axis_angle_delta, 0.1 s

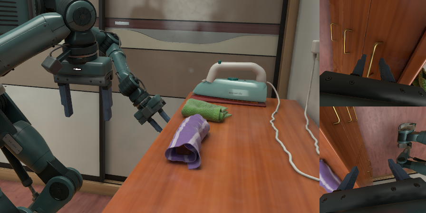R 435 -217 806, 0 21 -98, -100 -2 0, 80. L 518 252 634, 71 0 -70, 70 0 71, 35. Base. Camera 738 -847 993, -22 95 -24, 97 23 4

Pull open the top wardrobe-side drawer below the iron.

left position: 1.5 0.0 -1.5; gripper: 0.0
base: 0.0 0.0 0.0
